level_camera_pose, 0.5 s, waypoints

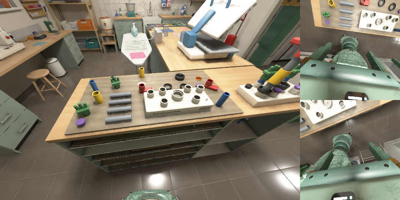R 242 70 170, 0 100 0, 100 0 3, 110. L -89 -27 209, 0 100 5, 100 0 4, 110. Base. Camera 429, 0 72 69, 100 0 0
R561518292500600500600500503110 L478493302500600505600500504110 B500500500

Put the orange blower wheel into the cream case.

R561517292 B558420545
